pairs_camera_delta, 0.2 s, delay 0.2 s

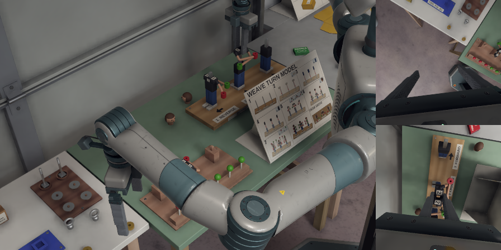R 208 -302 2103, 4 76 65, 68 45 -58, 27. L -139 201 1280, 5 76 65, 17 -65 74, 128. Base. Camera 1357, -5 -76 -65

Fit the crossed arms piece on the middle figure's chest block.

R: position x=+0 y=+22 z=+19 rotation rx=+0.0 ry=+0.4 rz=+0.2 grip=-10 | L: position x=+0 y=+0 z=+0
